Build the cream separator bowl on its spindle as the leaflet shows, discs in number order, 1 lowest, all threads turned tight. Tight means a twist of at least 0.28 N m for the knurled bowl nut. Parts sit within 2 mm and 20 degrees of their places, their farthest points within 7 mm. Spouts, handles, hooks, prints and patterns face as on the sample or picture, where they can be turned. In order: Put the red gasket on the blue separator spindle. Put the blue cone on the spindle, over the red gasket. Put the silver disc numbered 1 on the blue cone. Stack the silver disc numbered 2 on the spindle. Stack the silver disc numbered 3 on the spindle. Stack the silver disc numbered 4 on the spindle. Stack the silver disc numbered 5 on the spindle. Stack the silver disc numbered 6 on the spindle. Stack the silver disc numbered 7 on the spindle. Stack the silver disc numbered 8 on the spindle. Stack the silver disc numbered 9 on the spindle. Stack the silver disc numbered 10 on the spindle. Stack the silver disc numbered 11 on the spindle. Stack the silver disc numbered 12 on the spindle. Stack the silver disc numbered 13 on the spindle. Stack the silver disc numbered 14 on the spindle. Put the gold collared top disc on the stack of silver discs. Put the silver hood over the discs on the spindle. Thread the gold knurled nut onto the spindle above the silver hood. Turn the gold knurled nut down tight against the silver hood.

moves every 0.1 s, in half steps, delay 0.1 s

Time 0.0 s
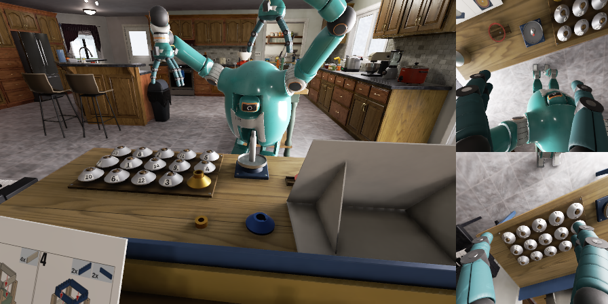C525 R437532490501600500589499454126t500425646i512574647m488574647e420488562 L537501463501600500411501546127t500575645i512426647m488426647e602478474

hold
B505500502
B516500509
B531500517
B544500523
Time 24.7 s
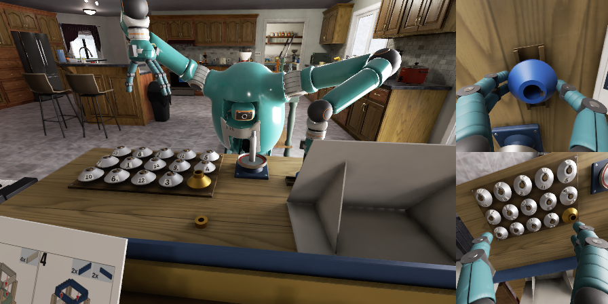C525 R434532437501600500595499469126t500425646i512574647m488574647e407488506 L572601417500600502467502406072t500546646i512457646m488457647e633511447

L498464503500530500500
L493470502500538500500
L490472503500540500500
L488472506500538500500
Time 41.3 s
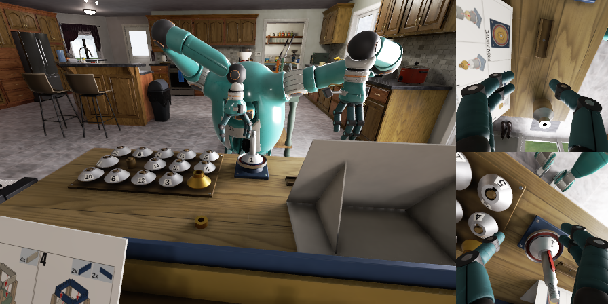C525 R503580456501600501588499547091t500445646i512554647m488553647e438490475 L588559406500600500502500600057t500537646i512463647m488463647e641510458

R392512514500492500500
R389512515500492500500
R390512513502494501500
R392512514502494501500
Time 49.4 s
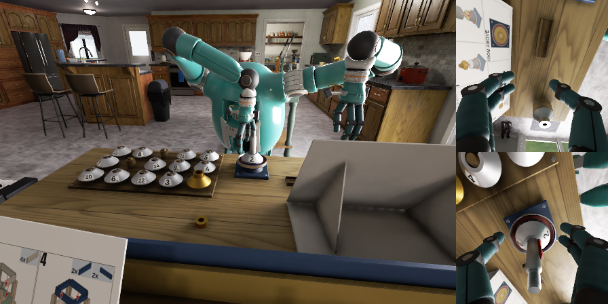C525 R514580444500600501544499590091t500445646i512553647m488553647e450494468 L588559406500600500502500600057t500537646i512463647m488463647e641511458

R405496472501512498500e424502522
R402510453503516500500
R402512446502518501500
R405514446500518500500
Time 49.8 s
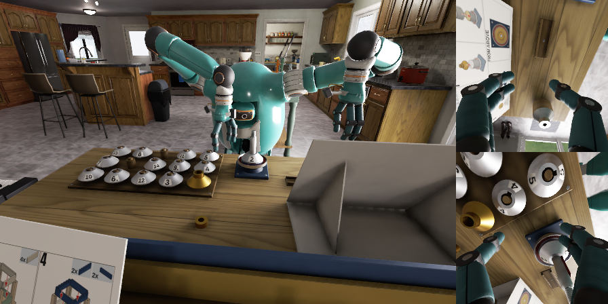C525 R493581436501600502554498584091t500445646i512553647m488553647e434496472 L588559406500600500502500600057t500537646i512463647m488463647e641511458

R405514446498518499500
R405514446500516500500
R405514446500516500500
R405514446500518500500
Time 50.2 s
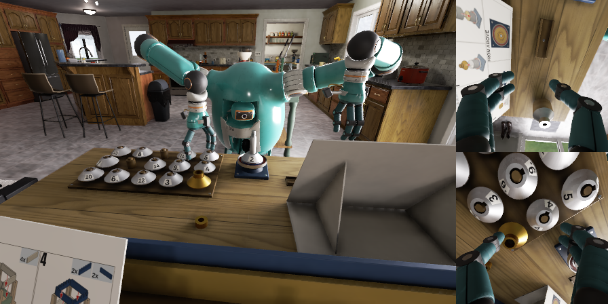C525 R472584423502600502564497576091t500445646i512553647m488553647e424502475 L588559406500600500502500600057t500537646i512463647m488463647e641511458

R407514447499518502500
R414520451499518502500
R428532459498518499500
R459554475498516499500
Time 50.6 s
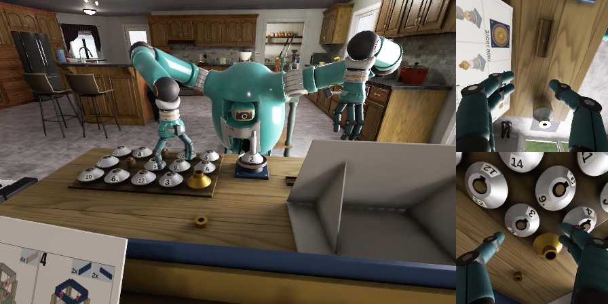C525 R454589413503600502574497567091t500445646i512553647m488553647e419509475 L588559406500600500502500600057t500537646i512463647m488463647e641511458

R486570492499510502500e504528485
R500564500499504502500
R502546501
R502526501
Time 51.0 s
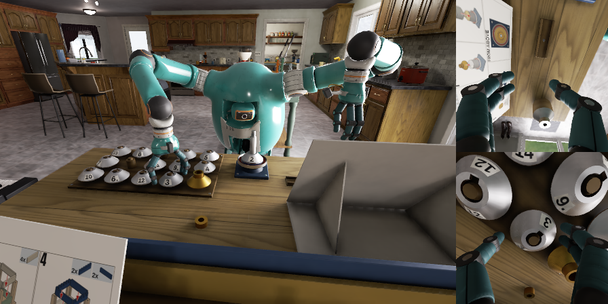C525 R452602412503600501578497563091t500445646i512553647m488553647e419514473 L588559406500600500503500600057t500537646i512463647m488463647e641511458

R502508501500502500500
R500500500
hold
R500500500
R504500498
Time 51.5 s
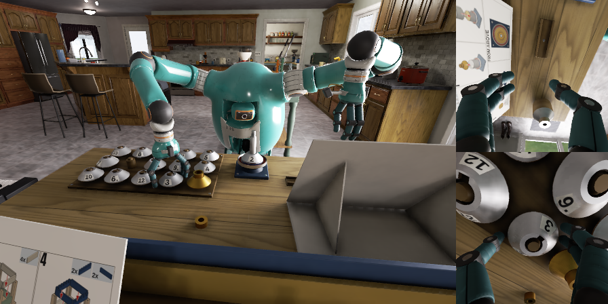C525 R452603412503600501578497562091t500445646i512553647m488553647e419515472 L588559406500600500502500600057t500537646i512463647m488463647e641511458

R507500498t500506500i500497500m500497500
Rt500507500
Ri500496500m500497500
Rt500502500i500496500m500496500
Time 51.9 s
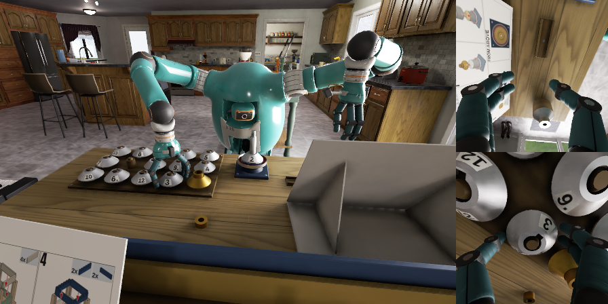C525 R453603411503600501578497562084t500450646i512551647m488551647e420515472 L588559406500600500502500600057t500537646i512463647m488463647e641511458

Ri500496500
Rt500501500i500496500m500496500
Rt500502500i500496500m500496500
Rt500498500i500496500
Rt500501500i500499500m500499500
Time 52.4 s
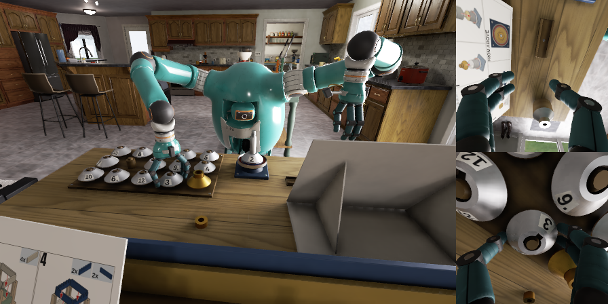C525 R453603411503600501578497562079t500450646i512547647m488547647e420515472 L588559406500600500502500600057t500537646i512463647m488463647e641511458

Rt500506500i500498500m500498500
Rt500510500i500496500m500496500
Ri500495500m500495500
R500496500t500510499i500493499m500493499
R500474500
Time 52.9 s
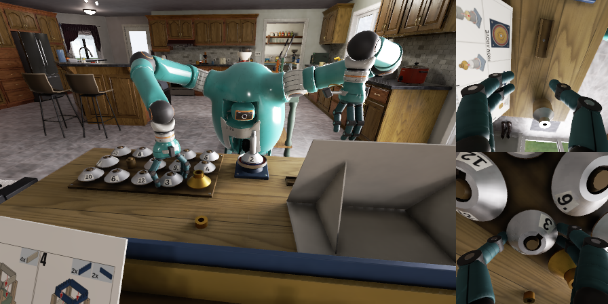C525 R453603412503600501578497562077t500452646i512546647m488546647e420515472 L588559406500600500502500600057t500537646i512463647m488463647e641511458

R502448501
R509428505i500493500m500493500
R521418509
R549426515
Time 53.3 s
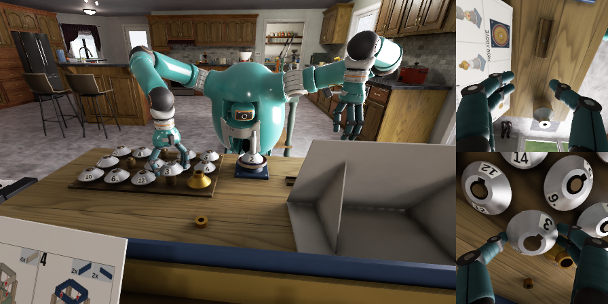C525 R455589412503600501578498562077t500453645i512546646m488546646e420508475 L588559406500600500502500600057t500537646i512463647m488463647e641511458

R576444526
R588454534
R590456535e538460497
R590456535e542458498
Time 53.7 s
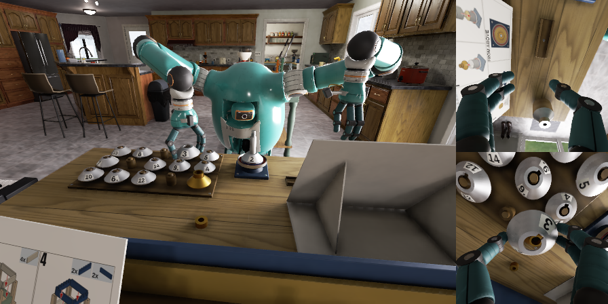C525 R473577419502600501578498562077t500453645i512546646m488547646e426499475 L588559406500600500502500600057t500537646i512463647m488463647e641511458

R591456533
R591458533
R591458533
R591458533498500499500
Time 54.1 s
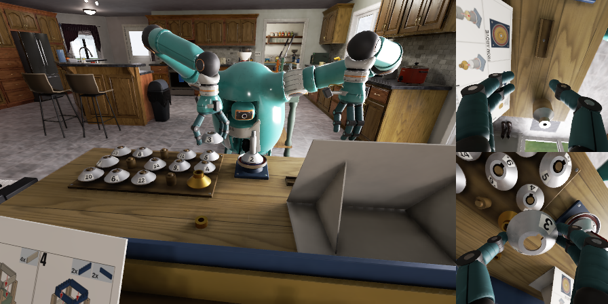C525 R493568427502600501578498563077t500453645i512546646m488547646e437491474 L588559406500600500502500600057t500537646i512463647m488463647e641510458

R592462534
R594470536
R594480536
R592490534
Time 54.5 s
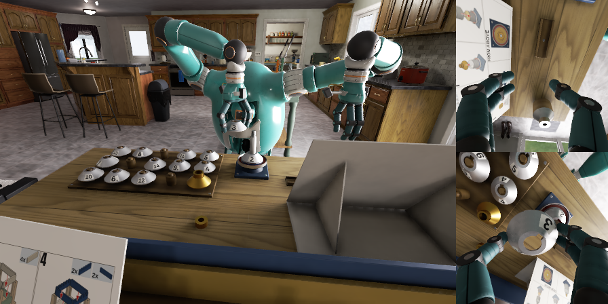C525 R513561435502600501578498562077t500453645i512546646m488547646e450486473 L588559406500600500502500600057t500537646i512463647m488463647e641510458

R585500531
R555520520
R525540510e523508493
R506548502
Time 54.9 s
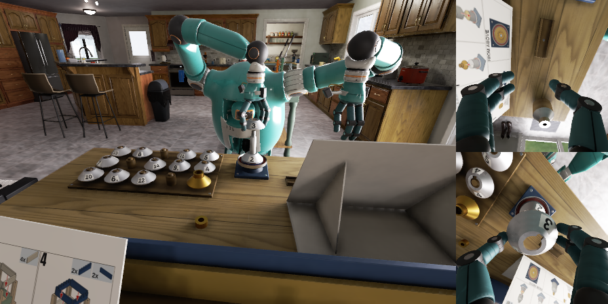C525 R526565440502600501578498562077t500453645i512546646m488547646e460487471 L588559406500600500503500600057t500537646i512463647m488463647e641510458

R500544500
R500526500
hold
hold
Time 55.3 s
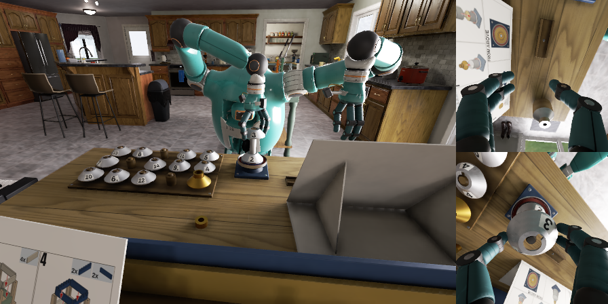C525 R526571440503600501578497562077t500453645i512546646m488547646e461489470 L588559406500600500502500600057t500537646i512463647m488463647e641511458

R498500499
hold
hold
R497516500500500503500
R497532500499500504500
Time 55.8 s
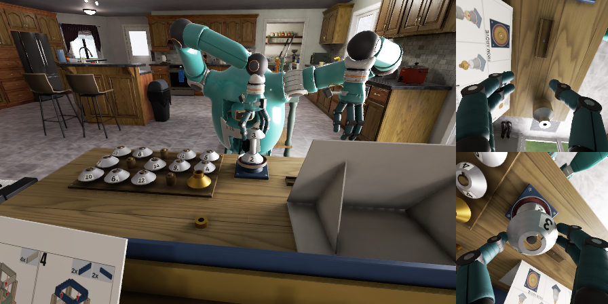C525 R526573440502600501578498562077t500453645i512546646m488547646e461489469 L588559406500600500502500600057t500537646i512463647m488463647e641511458

R497538500499500504500
R500532500
R500530500
R500528500
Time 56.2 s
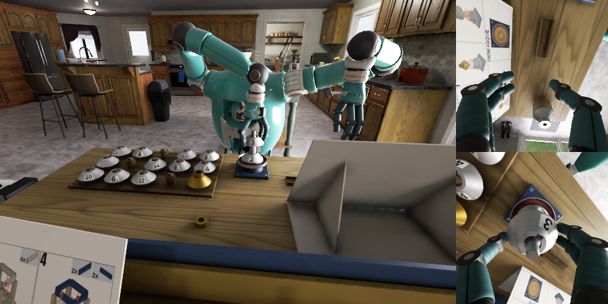C525 R526580440500600501578500562077t500453645i512546646m488547646e463492467 L588559406500600500502500600057t500537646i512463647m488463647e641511458

R500532500
R500538500t500506500i500494500m500494500
R500536500t500502500i500498500m500498500
R500528500t500499500i500501500m500501500
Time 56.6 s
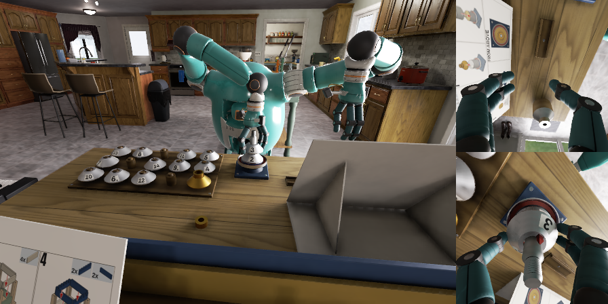C525 R526588440500600501578500562077t500452645i512547646m488547646e464496465 L588559406500600500502500600057t500537646i512463647m488463647e641511458

R500514500t500498500i500502500m500502500
Rt500497500i500504500m500504500
Rt500497500i500504500m500504500
Rt500497500
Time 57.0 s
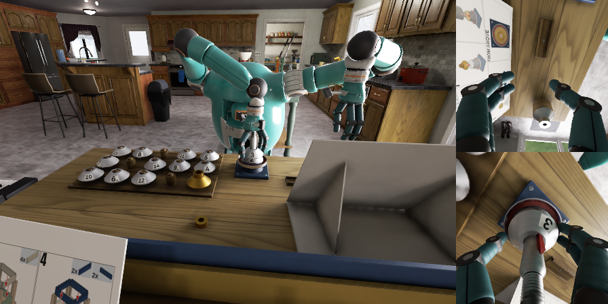C525 R526590440500600501578500562084t500449645i512551646m488551647e465497465 L588559406500600500502500600057t500537646i512463647m488463647e641511458

Rm500502500
Rm500501500
Rm500501500
R498498503t500497500i500502500m500502500
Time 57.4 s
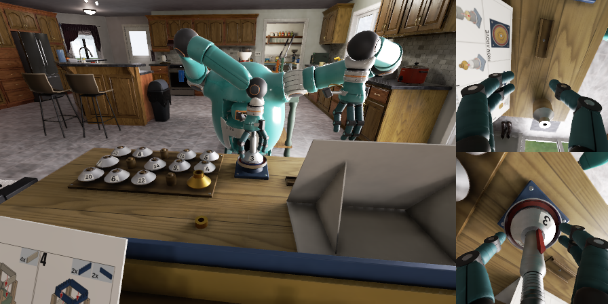C525 R526590440500600501578500562087t500447645i512551646m488552647e465496465 L588559406500600500502500600057t500537646i512463647m488463647e641511458

R489482514
R478464528t500498500i500502500
R464454546
R452456549
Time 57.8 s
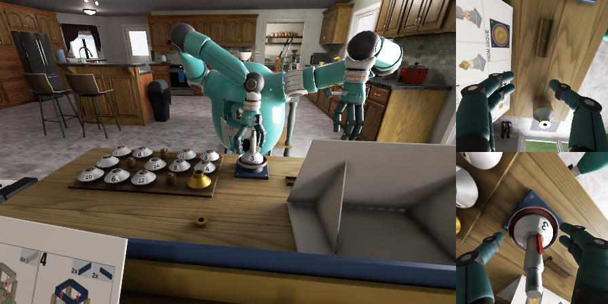C525 R521583446500600500578500562091t500445645i512553647m488554647e459490469 L588559406500600500502500600057t500537646i512463647m488463647e641511458

R433476524
R414498493503500500500
R407514470
R407520457501500498500
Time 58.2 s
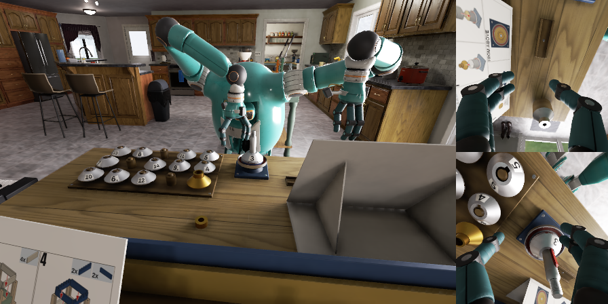C525 R504581446501600501578499562091t500445645i512553647m488554647e443489474 L588559406500600500502500600057t500537646i512463647m488463647e641511458

R408524456
R409524457
R421532461500500500500e454526507
R433544468501500498500e466528501
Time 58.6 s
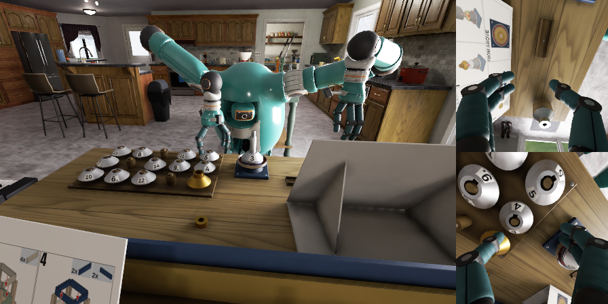C525 R485587436502600501578498562091t500445645i512553647m488554647e430495475 L588559406500600500502500600057t500537646i512463647m488463647e641511458

R464558482
R489568494
R500560500
R500544500
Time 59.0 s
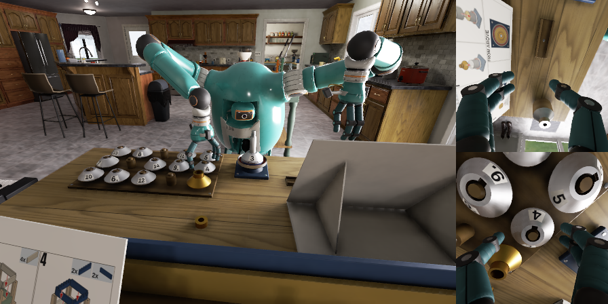C525 R480600434503600502578497562091t500445645i512553647m488554647e428502472 L588559406500600500502500600057t500537646i512463647m488463647e641510458

R500522500
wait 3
R500500500
R502502501
R504502501
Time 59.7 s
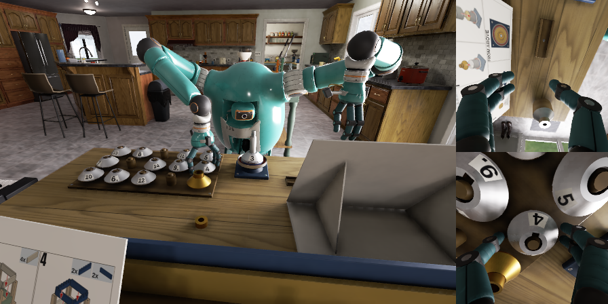C525 R480603434502600501578497562091t500445645i512553647m488554647e429504471 L588559406500600500502500600057t500537646i512463647m488463647e641510458

Rt500506500i500495500m500495500
hold
Ri500495500m500495500
Ri500495500m500495500
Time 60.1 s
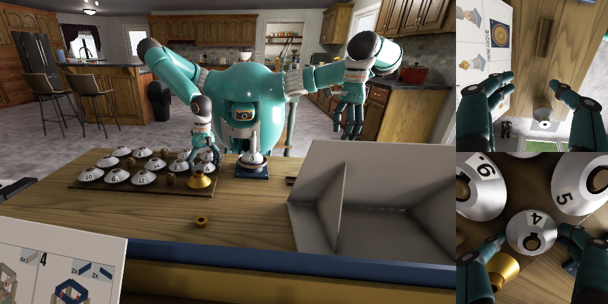C525 R480603434502600502578497562083t500450645i512550646m488550647e429504471 L588559406500600500502500600057t500537646i512463647m488463647e641510458

Ri500495500m500495500
Rt500502500i500495500m500495500
Rt500498500i500500501m500495500
Rt500502500i500498500m500499500
Rt500506500i500496500m500497500
Rt500511500i500493500m500495500
R500488500m500494500
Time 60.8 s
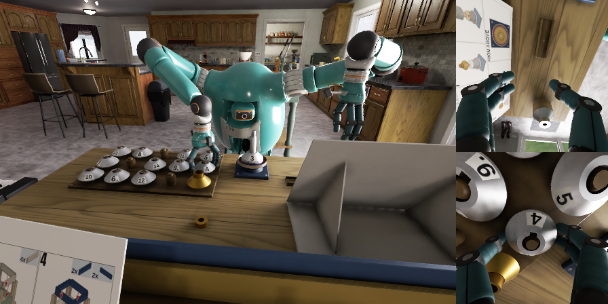C525 R480603434502600502578497562078t500450645i512546647m488545647e429504471 L588559406500600500502500600057t500537646i512463647m488463647e641510458

R500464500t500510500i500491500m500492500
R504442501498504499500
R510430503500514500500
R526424503500522500500
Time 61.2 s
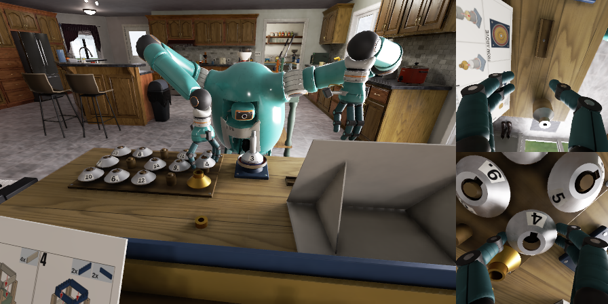C525 R481594434503600501580497560077t500451646i512545647m488545647e428498475 L588559406500600500502500600057t500537646i512463647m488463647e641510458

R550422504500522500500
R563424507500520500500
R568422507500522500500e549454508
R571424507500524500500e554454509
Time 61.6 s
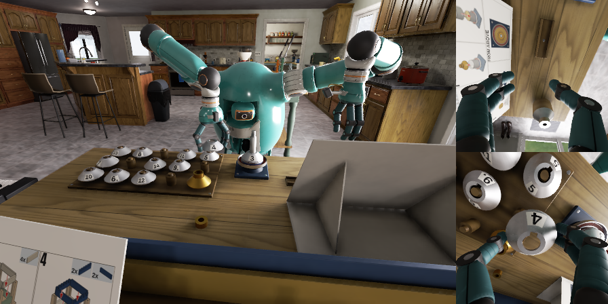C525 R492577435503600500589497546077t500451646i512545647m488545647e436488477 L588559406500600500502500600057t500537646i512463647m488463647e641511458

R572430508500524500500
R579440509500524500500
R589456509500524500500
R594474510498524499500
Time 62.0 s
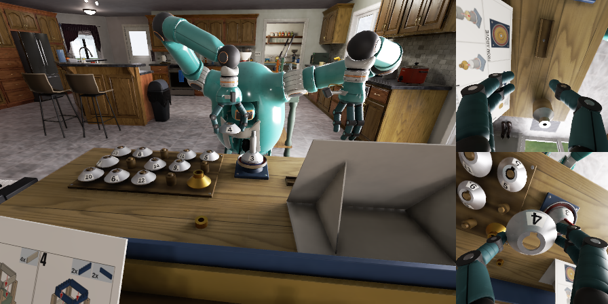C525 R509563437502600500596498529077t500451646i512545647m488545647e450481477 L588559406500600500502500600057t500537646i512463647m488463647e641510458

R590492512498522499500
R569510509500516500500
R536532503500508500500
R511544499
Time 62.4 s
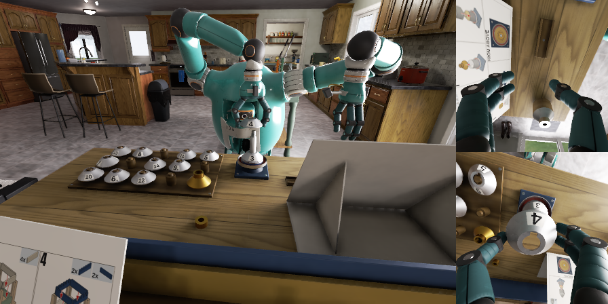C525 R526563440502600500599498515077t500451646i512545647m488545647e463481475 L588559406500600500502500600057t500537646i512463647m488463647e641510458

R500548500
R499536502
R500516500
R500502500
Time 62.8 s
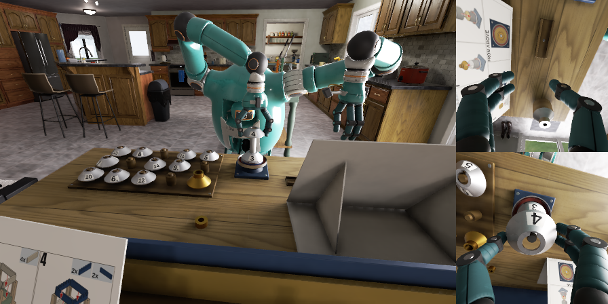C525 R526571440502600500599498515077t500451646i512545647m488545647e464484473 L588559406500600500503500600057t500537646i512463647m488463647e641510458

hold
hold
R500516500499500502500
R502532501499500504500
R502536501
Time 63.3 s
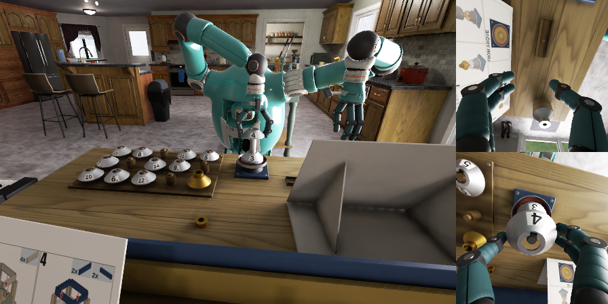C525 R526574440502600499599499515077t500451646i512545647m488545647e466485472 L588559406500600500502500600057t500537646i512463647m488463647e641510458

R500532500
R500530500
R500530500
R500534500
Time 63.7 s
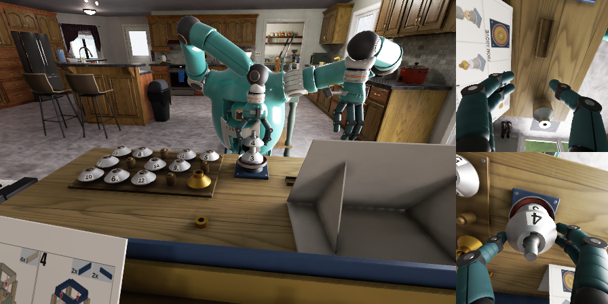C525 R526581440500600499599500515077t500451646i512545647m488545647e467488470 L588559406500600500502500600057t500537646i512463647m488463647e641510458

R500538500t500508500i500494500m500495500
R500534500t500503500i500498500m500498500
R500528500t500499500i500501500m500501500
R500514500t500498500i500502500m500502500
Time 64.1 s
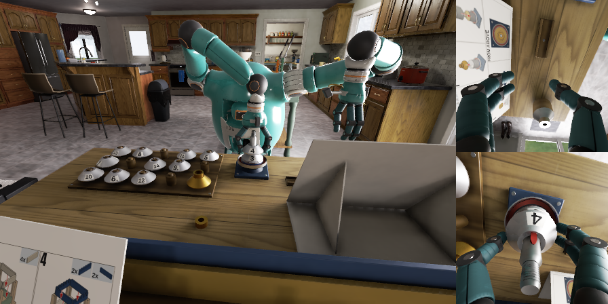C525 R527589440500600500599500515078t500450646i512545647m488545647e469491468 L588559406500600500502500600057t500537646i512463647m488463647e641510458

R500504500t500497500i500503500m500503500
Rt500496500i500504500m500504500
Rt500497500i500504500m500505500
Rt500499500
